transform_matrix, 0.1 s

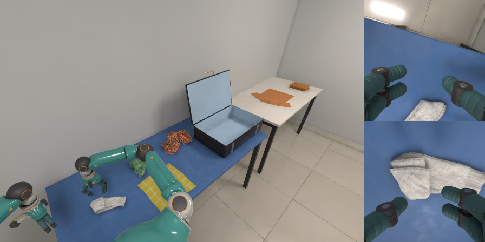R 534 10 134, 0 -1 -100, -32 -95 1, 39, tips 0 -29 145, 12 28 146, -12 28 146. L 462 232 203, 0 0 -100, 97 24 0, 40, tips 0 29 146, 12 -28 146, -12 -28 146. Base. Camera -232 22 1011, 63 -53 -56, -65 -76 -1
right matrix: 0.947 -0.321 0.005 0.534 -0.321 -0.947 -0.007 0.010 0.007 0.006 -1.000 0.134; gripper: 0.039; thumb: 0.000 -0.029 0.145; index: 0.012 0.028 0.146; middle: -0.012 0.028 0.146
left matrix: -0.236 0.972 0.003 0.462 0.972 0.236 -0.003 0.232 -0.004 0.002 -1.000 0.203; gripper: 0.040; thumb: 0.000 0.029 0.146; index: 0.012 -0.028 0.146; middle: -0.012 -0.028 0.146
base: 0.000 0.000 0.000

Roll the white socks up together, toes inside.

right matrix: 0.955 -0.295 -0.006 0.535 -0.295 -0.954 -0.058 0.015 0.011 0.058 -0.998 0.126; gripper: 0.031; thumb: 0.000 -0.024 0.145; index: 0.012 0.024 0.146; middle: -0.012 0.023 0.146
left matrix: -0.236 0.972 0.004 0.462 0.972 0.236 -0.004 0.232 -0.005 0.003 -1.000 0.203; gripper: 0.041; thumb: 0.000 0.030 0.145; index: 0.012 -0.029 0.146; middle: -0.012 -0.029 0.146
